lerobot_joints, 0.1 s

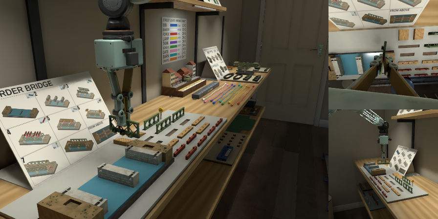R joints -21 55 63 0 63 33, 954 357 161, -1 -1 -100, -20 -98 1, 5. Torso joints 163. Camera 490 1019 430, 42 -86 -29, -90 -44 0
{"j1.pos": -21.2, "j2.pos": 54.8, "j3.pos": 63.1, "j4.pos": -0.3, "j5.pos": 62.7, "j6.pos": 33.0, "grip.pos": 3, "t1.pos": 163.2}

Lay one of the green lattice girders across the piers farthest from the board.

{"j1.pos": -23.2, "j2.pos": 55.7, "j3.pos": 61.0, "j4.pos": 0.2, "j5.pos": 63.4, "j6.pos": 16.0, "grip.pos": 0, "t1.pos": 163.2}
